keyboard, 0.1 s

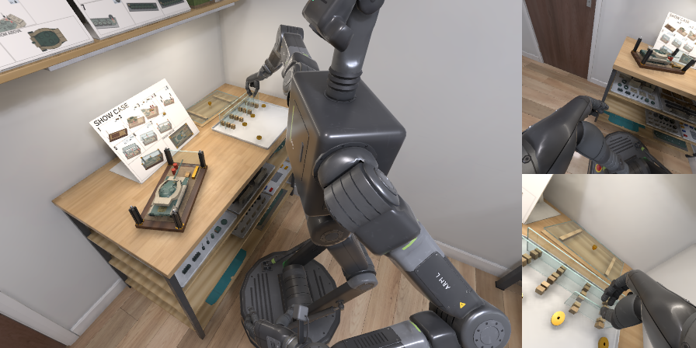R -43 694 1349, -6 100 3, -87 -7 49, 7, tips 15 36 124, 24 58 125, 6 58 125, -10 40 66, -21 39 60. L 35 750 243, 13 66 74, 98 -21 2, 96, tips 15 12 123, 21 -106 124, 4 -106 125, -13 -107 122, -28 -104 102. Base. Camera 804, 0 70 71, 100 -1 0

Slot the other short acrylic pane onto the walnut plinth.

R> f4 x1
